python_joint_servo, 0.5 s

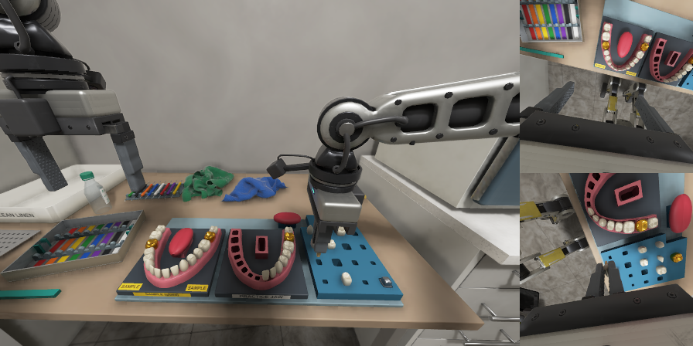R joints 128 33 -111 114 -60 80 -12, 361 -104 147, 0 -1 -100, 100 -9 0, 9. L joints 139 54 -103 106 -55 108 -126, 352 244 273, 0 0 -100, 0 -100 0, 110. Torso joints 227. Base. Camera 132 1 394, 90 1 -43, 1 -100 0
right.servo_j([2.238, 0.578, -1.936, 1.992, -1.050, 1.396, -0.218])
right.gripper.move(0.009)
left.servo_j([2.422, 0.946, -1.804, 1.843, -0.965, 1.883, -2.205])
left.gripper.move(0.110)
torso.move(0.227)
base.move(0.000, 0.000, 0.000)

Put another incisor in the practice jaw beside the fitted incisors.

right.servo_j([2.190, 0.214, -1.891, 1.784, -0.990, 1.308, 0.002])
right.gripper.move(0.000)
left.servo_j([2.424, 0.942, -1.803, 1.839, -0.962, 1.885, -2.204])
torso.move(0.226)
